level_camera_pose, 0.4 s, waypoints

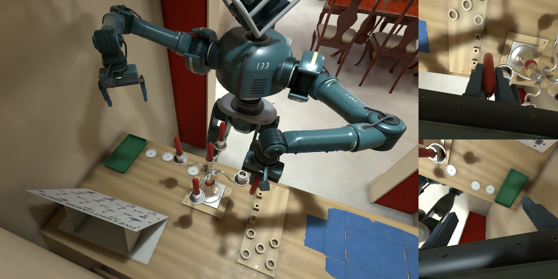R -278 514 609, 0 100 0, -97 0 -26, 110. L 163 653 365, -2 100 1, -91 -2 40, 20. Base. Camera 961, 1 77 64, 100 -1 0
R431629402500600500403500474110 L541663341498600501409498540020 B500500500

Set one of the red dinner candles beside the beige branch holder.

L545699325500600499403500525013
